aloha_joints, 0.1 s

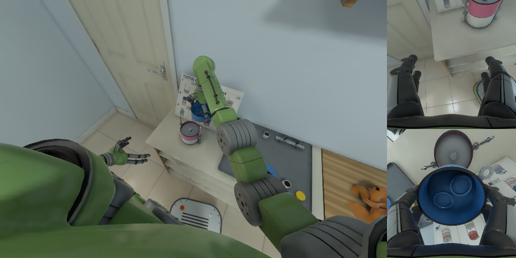R joints -28 41 50 15 50 -135 33, 592 77 224, -1 -1 -100, 69 72 -1, 108, tips 19 -62 147, 18 62 147, -18 63 147, -18 -62 147. L joints 73 -51 65 92 94 -128 46, 329 376 133, 69 -24 -68, -44 -89 -12, 126, tips 18 74 147, 18 -74 147, -18 -74 147, -18 74 147. Torso joints 750. Base. Camera 103 18 765, 55 12 -83, 21 -98 0
[1.268, -0.889, 1.140, 1.600, 1.646, -2.238, 0.809, 1.00, 0.018, 0.074, 0.147, 0.018, -0.074, 0.147, -0.018, -0.074, 0.147, -0.018, 0.074, 0.147, -0.496, 0.713, 0.878, 0.258, 0.875, -2.362, 0.572, 0.86, 0.019, -0.062, 0.147, 0.018, 0.062, 0.147, -0.018, 0.063, 0.147, -0.018, -0.062, 0.147, 0.750, 0.000, 0.000, 0.000]

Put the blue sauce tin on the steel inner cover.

[1.267, -0.888, 1.137, 1.600, 1.644, -2.235, 0.805, 1.00, 0.018, 0.074, 0.147, 0.018, -0.074, 0.147, -0.018, -0.074, 0.147, -0.018, 0.074, 0.147, -0.518, 0.746, 0.863, 0.254, 0.887, -2.370, 0.575, 0.74, 0.019, -0.038, 0.149, 0.018, 0.022, 0.147, -0.018, 0.024, 0.148, -0.018, -0.023, 0.147, 0.751, 0.000, 0.000, 0.000]
